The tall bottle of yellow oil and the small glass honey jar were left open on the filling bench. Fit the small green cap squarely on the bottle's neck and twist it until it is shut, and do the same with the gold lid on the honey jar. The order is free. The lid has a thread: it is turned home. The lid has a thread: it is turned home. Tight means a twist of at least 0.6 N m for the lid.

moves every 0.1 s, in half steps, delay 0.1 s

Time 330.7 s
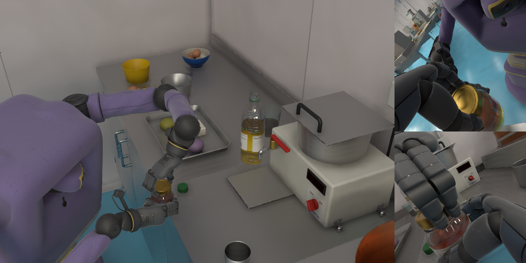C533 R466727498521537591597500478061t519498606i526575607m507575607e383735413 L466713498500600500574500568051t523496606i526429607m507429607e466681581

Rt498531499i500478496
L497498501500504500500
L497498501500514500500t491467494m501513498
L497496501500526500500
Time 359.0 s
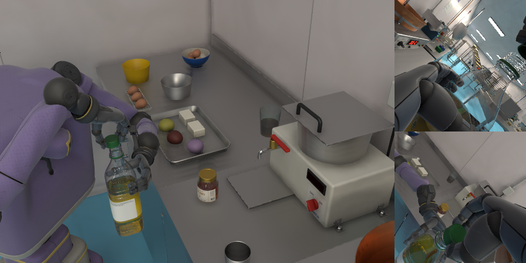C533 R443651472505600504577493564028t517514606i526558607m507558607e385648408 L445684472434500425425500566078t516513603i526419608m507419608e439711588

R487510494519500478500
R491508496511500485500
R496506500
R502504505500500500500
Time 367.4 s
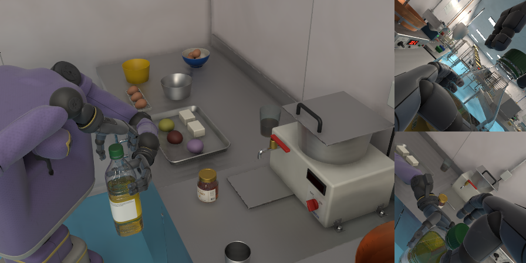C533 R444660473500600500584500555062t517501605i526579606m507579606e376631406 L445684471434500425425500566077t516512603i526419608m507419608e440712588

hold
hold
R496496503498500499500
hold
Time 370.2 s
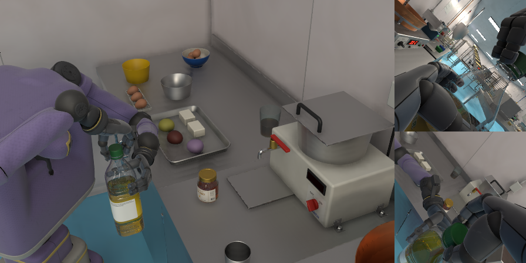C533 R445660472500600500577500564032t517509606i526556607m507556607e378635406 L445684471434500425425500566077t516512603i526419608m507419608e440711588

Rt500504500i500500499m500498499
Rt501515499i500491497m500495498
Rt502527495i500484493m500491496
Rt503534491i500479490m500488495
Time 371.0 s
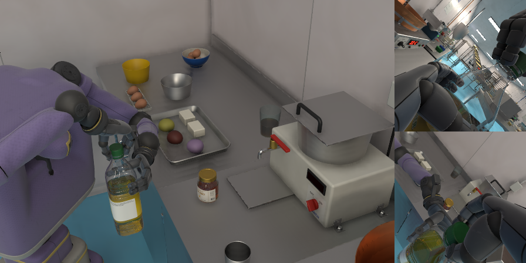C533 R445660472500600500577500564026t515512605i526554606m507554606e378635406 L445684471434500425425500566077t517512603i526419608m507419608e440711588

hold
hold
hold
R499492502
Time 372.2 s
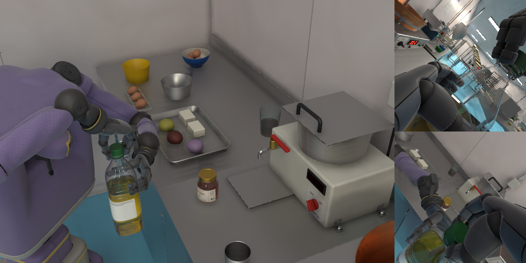C533 R445660472499600500583501556027t516512606i526555607m507555607e377632406 L445684471434500425425500566077t517512603i526419608m507419608e440711588

R497494501501556498500
R496496503503562499500t505526494i500483492
R497496501502564501500t506529493i500481491m500489495
R499496502500564500500t506532492i500479490m500487495
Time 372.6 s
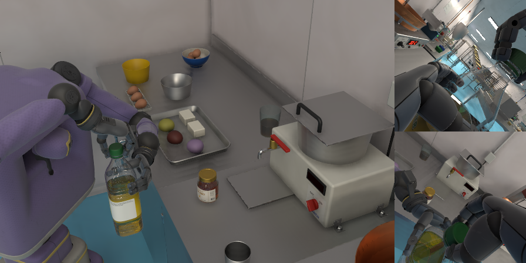C533 R445660472500600500599500514027t515512605i526555607m507555607e375624410 L445684472434500425425501566077t516512603i526419608m507419608e440711588

R498496504500564500500t507533490i500478489
R496494503502564501500i500479489
R497494501500562500500e512464545
R497494501500550500500
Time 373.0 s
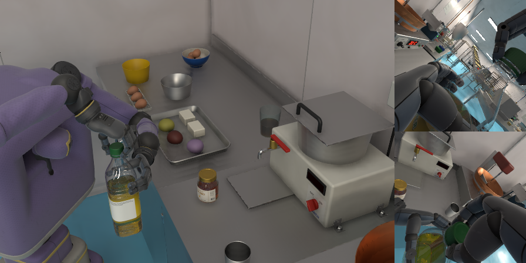C533 R446660472500600500594500467026t515513605i526554607m507554607e377616419 L445684472434500425425501566077t516512603i526419608m507419608e440711588

R496494503500536500500
R497494501501520498500
hold
Rt508529492i500481490m500488495
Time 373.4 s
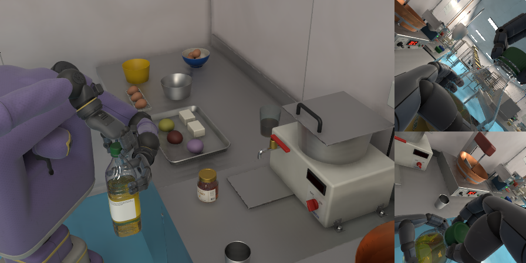C533 R446660472500600500587500452026t515513605i526554607m507554607e378614422 L445684472434500425425501566077t517512603i526419608m507419608e440711588

Rt509531492i500480490
R496494503500504500500t509532490i500479489m500487494
R496496503500518500500
R497496501500532500500
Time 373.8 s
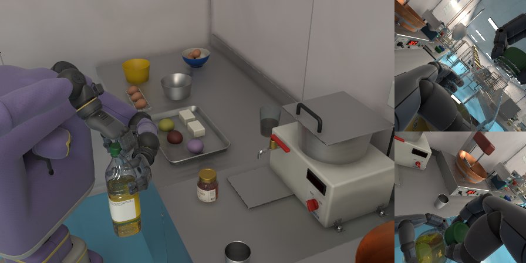C533 R445660472500600500586500449026t516513605i526554607m507554607e378614423 L445684472434500425425501566077t517512603i526419608m507419608e440712588

R496496503502538501500
R496494503500538500500
R497494501500538500500
R497494501500540500500
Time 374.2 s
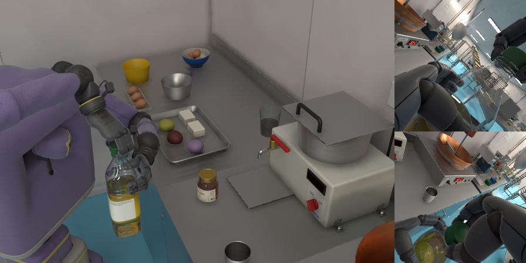C533 R445660472500600500567500425026t515513605i526554607m507554607e382611430 L445684472434500425425501566077t517512603i526419608m507419608e440712588

R497496501500542500500
R497496501500538500500
R497494501500524500500t512532491
hold
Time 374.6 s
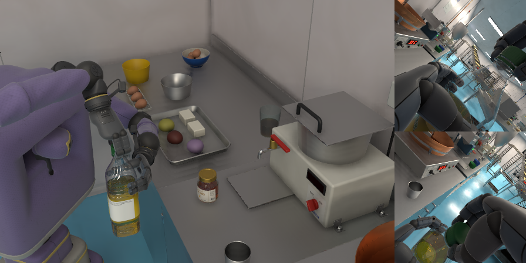C533 R445660472499600500547501412025t512514605i526554607m507554607e384611435 L445684472433500426426501567077t517512603i526419608m507419608e440711588

hold
hold
R496496500500530500500t515532491
R496496500500558500500e517496548
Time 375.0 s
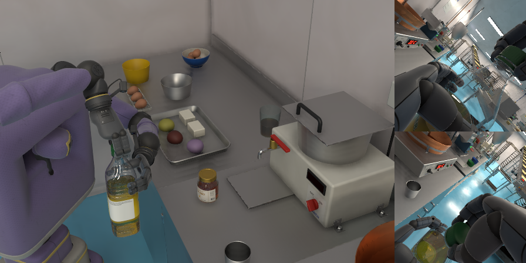C533 R445660472499600501539501408025t512513605i526554607m507554607e385611437 L445684472433500426426501567077t517512603i526419608m507419608e440711588

R496496503498568499500e513488566
R497494501498564499500 Lt499486502
R497494501498542499500t519531490
hold
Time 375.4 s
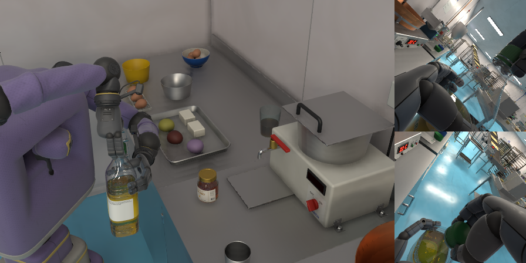C533 R445660472499600500500500400022t507515604i526553606m507553606e388610448 L445684472433500426426500567077t517512603i526419608m507419608e440711587

Rt523531490
R496494498
R496494498501506498500
R496494498501516498500e516518499
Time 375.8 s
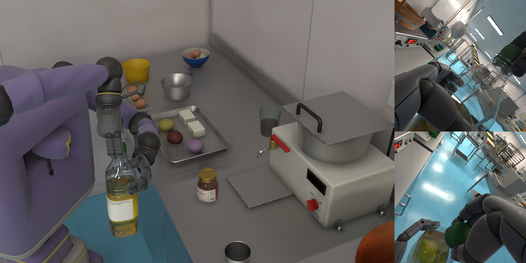C533 R445660472500600500499500400022t508516604i526553606m507553606e388610448 L445684472432500426426500568077t517512603i526419608m507419608e440711587

R496494498500526500500e526528501
R499496497500532500500
R498496499498532499500i500481491m500488494
R497496501498522499500
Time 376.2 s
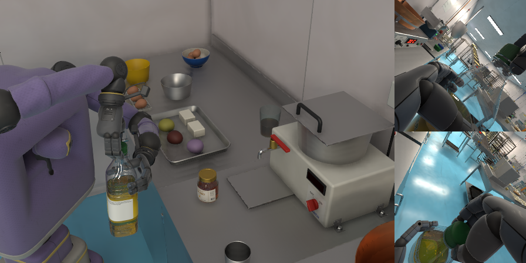C533 R445660472500600500482500402021t508516604i526553606m507553606e391613448 L445684472432500426426500568077t519512604i526419608m507419608e440711587

Re501500512
Ri500481490m500489495
R496494498 Lt496485502
R498494499500502500500t514524495i500485493m500492497
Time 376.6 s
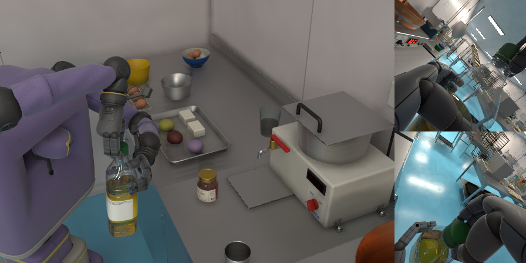C533 R445660472500600500479500402021t508516604i526553606m507553606e391613449 L445684472433500426426499567077t519512603i526419608m507419608e440711587

R498494499500494500500t507508500i500495498m500497499
R498494499500486500500t500499500i500501500m500501500
R496494498501484498500t501497500i500503500m500503500
R496494498501488498500t502495500i500505500m500505500
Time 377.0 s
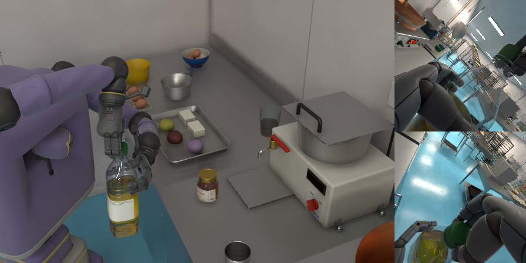C533 R445660472500600500488500401026t506514604i526556607m507556607e390612448 L445684472433500425425500567077t517512603i526419608m507419608e440711588

R498496499500492500500t507486500i500519499m500515500
R497496501500494500500t508481500i500526498m500520500
R497496501500494500500t508488501i500521499m500519500
R496496500500492500500t505497501i500510499m500510499
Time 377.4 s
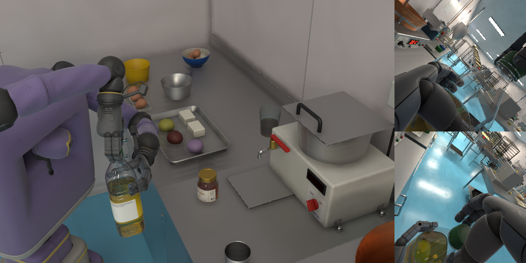C533 R445660472500600500493500400063t514498605i526577607m507577607e389612447 L445685472434500425425500566077t513512603i526419608m507419608e440712588

R497496501500478500500t503503501i500502500m500502500e486482502
R499496502500458500500
R499494502500432500500e472484465
R501496503500410500500t500502500
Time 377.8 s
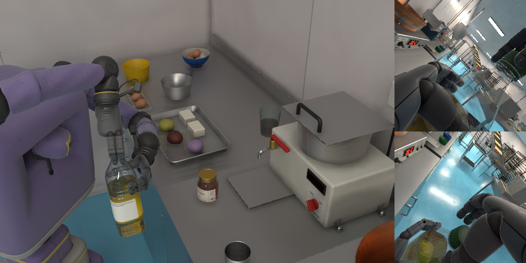C533 R446659473499600500525500403063t517500605i526579607m507579607e385608443 L445684472434500425425500566077t513512603i526419608m507419608e440712588

R499494502501402498500t500501500
R499494502501404498500 Lt503486502
R499494502499418497500
R499496502498440499500
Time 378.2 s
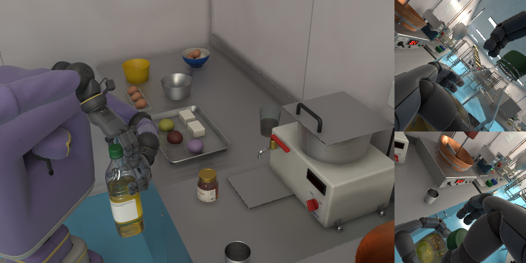C533 R446659473500600500577500437062t517501605i526579607m507579607e380609431 L445684472434500425425500566077t514512603i526419608m507419608e440712588

R497496501500468500500
R497496501500490500500 Lt503486502
R497498501500498500500
hold
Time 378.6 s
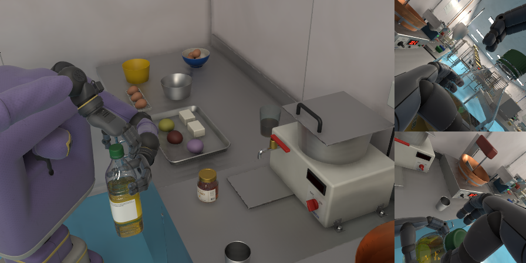C533 R447659473500600500589500455062t517501605i526579607m507579607e377612424 L445684472434500425425500566077t515512603i526419608m507419608e440712588

hold
R494500499
R489502499
R488502497 Lt504486502m499509500
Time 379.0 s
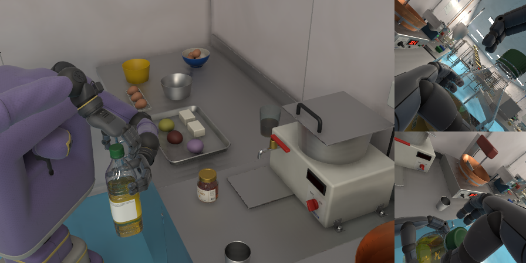C533 R446659473500600500589500455062t517501605i526579607m507579607e377612423 L445684472434500425425500566077t515512603i526419608m507419608e440712588

R488500497
hold
hold
R497498501t500506500i500495500m500495500
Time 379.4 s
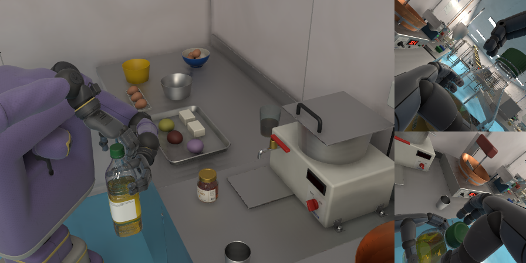C533 R445660472500600500589500455062t517501605i526579607m507579607e376612422 L445684472434500425425500566077t516512604i526419608m507419608e440712588

hold
Ri500495500m500495500
Rt500505500i500495500m500495500
Rt500505500i500495500m500495500
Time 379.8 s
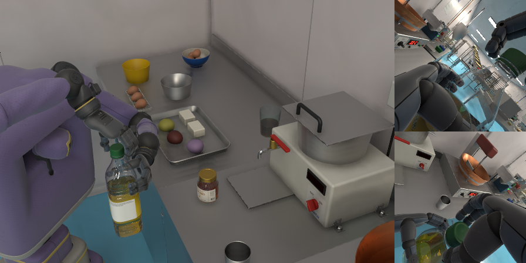C533 R445660472500600500589500455052t517507605i526574607m507574607e376612422 L445684472434500425425500566077t516512604i526419608m507419608e440712588

Ri500495500m500495500
Rt500504500i500495500m500495500
Rt500504500i500495500m500495500
Rt500504500i500495500m500495500
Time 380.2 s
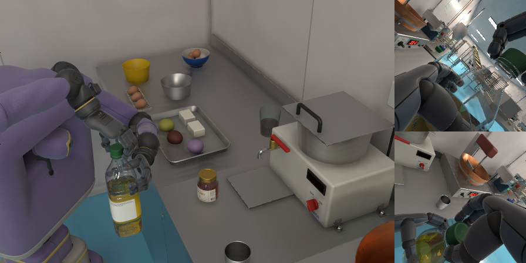C533 R445660472500600500589500455041t517512606i526568607m507568607e376612422 L445684472434500425425500566077t516512604i526419608m507419608e440712588

Rt500504500i500495500m500495500
Rt500504500i500495500m500495500
Rt500499500i500495500m500495500
Ri500495500m500499500
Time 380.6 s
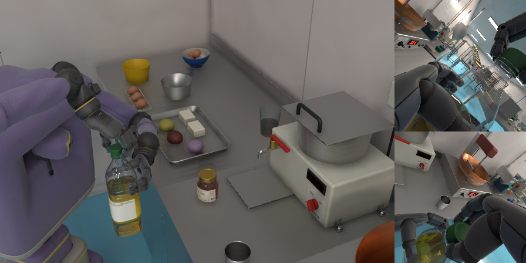C533 R445660472500600500589500455032t517514606i526562607m507562607e376612422 L445684472434500425425500566077t517512604i526419608m507419608e440712588

Ri500494500
Ri500494500
hold
Ri500494499
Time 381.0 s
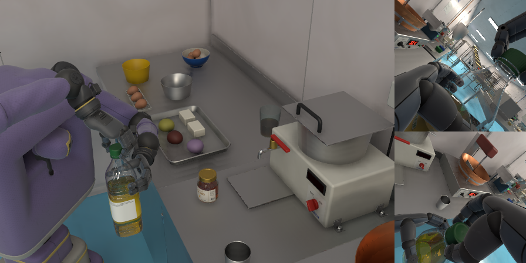C533 R445660472500600500589500455032t517512606i526560607m507560607e376612422 L445684472434500425425501566077t516512604i526419608m507419608e440712588

Ri500494499
hold
Rt500507499i500495498m500497499
Rt501519497i500488496m500493498
Rt502530492i500481492m500489496
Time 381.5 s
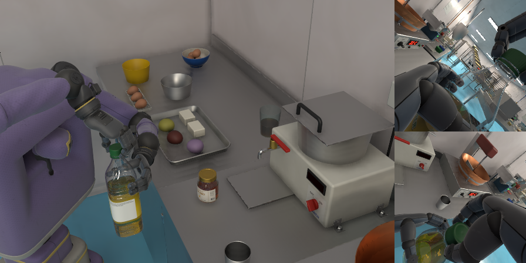C533 R445660472500600500589500455031t517513606i526559607m507560607e376612422 L445684472434500425425501566077t516512604i526419608m507419608e440712588

Rt503532491i500479491m500488496
Rt502524494i500483493m500490497
Rt501521495i500484494m500491497
hold
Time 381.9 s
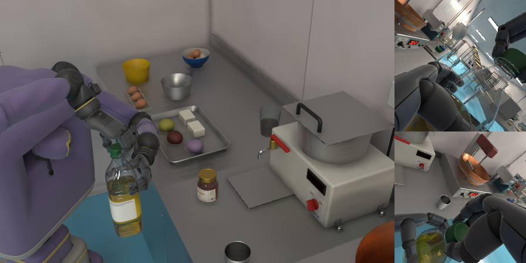C533 R445660472500600500589500455028t517515606i526559607m507559607e376612422 L445684472434500425425501566077t516512604i526419608m507419608e440712588

hold
hold
hold
R497498501
hold
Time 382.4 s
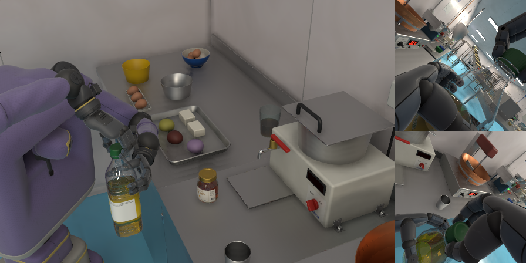C533 R445660472500600500589500455028t517515606i526559607m507559607e376612422 L445684472434500425425501566077t516512604i526419608m507419608e440712588

hold
R496498500500520500500
R496500500500538500500
R497498501500546500500t502523494
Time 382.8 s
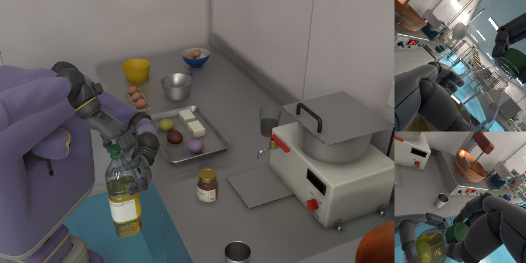C533 R445660472500600500584500446028t515515605i526559607m507559607e377612424 L445684471434500425425500566077t516512604i526419608m507419608e440712588

R496498500500546500500t505526493i500482492m500490496
R496498500500548500500t508529492i500480491m500488496
R496498500500548500500t510530491i500479491
R496498500500548500500t512530491
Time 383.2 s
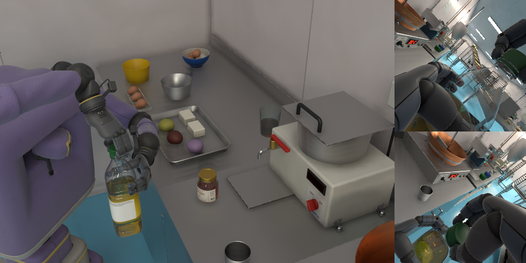C533 R445660472500600500558500418027t510516605i526558606m507558606e381609433 L445684472433500426426500567077t516512603i526419608m507419608e440712588

R496498500499544502500
R496498500499528502500t515530491
R496498500500512500500
Rt518530491
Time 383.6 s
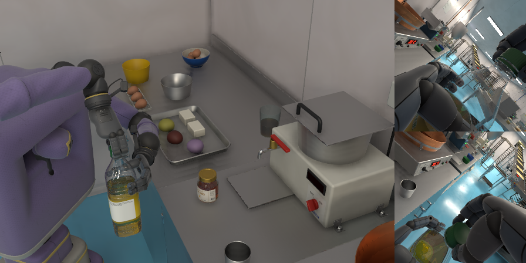C533 R444660472500600500540500408025t507517604i526557606m507557606e383609438 L445684472433500426426501567077t516512603i526419608m507419608e440712587

hold
R497498501500506500500t520530491
R497498501500520500500
R496500500500536500500t521531490
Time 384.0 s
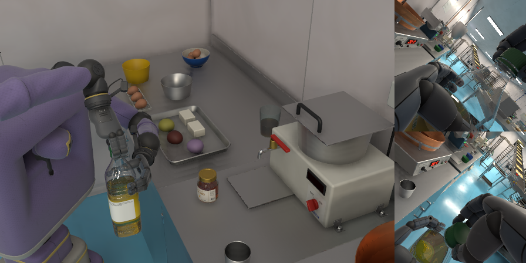C533 R444660472500600500538500408025t507517604i526557606m507557606e383609438 L445684472433500426426501567077t516512603i526419608m507419608e440712587

R496500500500544500500
R496498500500544500500t523531490
R496498498500528500500
R498498499500512500500
